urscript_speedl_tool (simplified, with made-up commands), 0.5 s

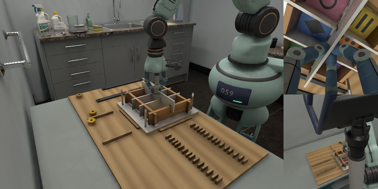R 58 340 688, 5 100 1, -85 5 -53, 2, tips 0 -11 147, 6 5 146, -6 6 146. Base. Camera 446, 0 46 89, 100 1 0

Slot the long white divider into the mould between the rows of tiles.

speedl(in_tool([0.000, 0.001, 0.011, 0.00, 0.00, 0.00]), a=5)
rq_move(255)
set_thumb([0.000, 0.000, 0.000])
set_index([0.000, 0.000, 0.000])
set_middle([0.000, 0.000, 0.000])
set_base([0.000, 0.000, 0.000])
